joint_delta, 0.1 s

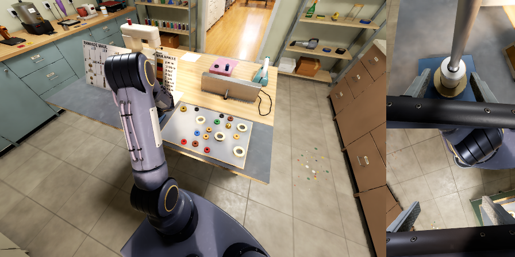R joints -32 -30 -3 104 -21 115 22, 179 -279 350, 0 0 -100, 0 100 0, 110. L joints 17 27 -22 107 -86 42 -55, 369 590 58, -2 71 -71, 100 3 0, 69. Torso joints 505. Camera 33 44 653, 51 36 -78, 57 -82 0

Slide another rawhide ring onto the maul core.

L469493508526502530525500
